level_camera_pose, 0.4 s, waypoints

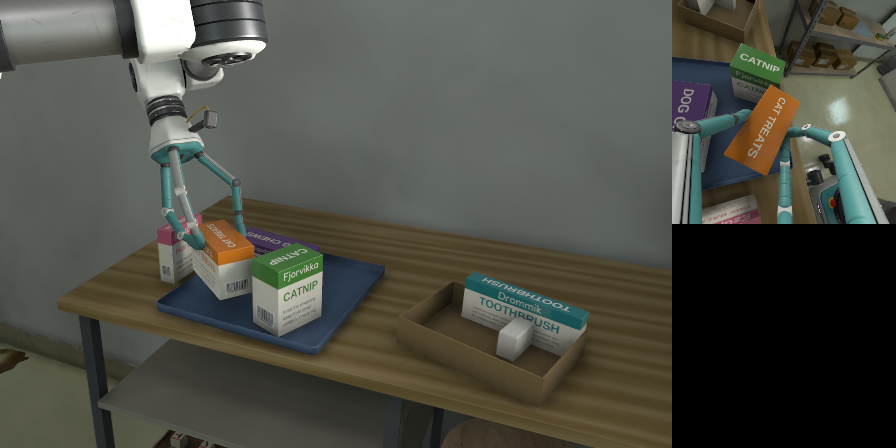R -189 393 873, 34 78 -53, -84 0 -54, 37, tips 0 -60 199, 4 5 198, -5 5 198. Base. Camera 510, 1 38 93, 100 -4 0
R453598468534578447416500446037t500500500i500500500m500500500 B500500500

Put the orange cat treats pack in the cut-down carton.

R463570473542578453426500433035t500522499i484484491m516484491
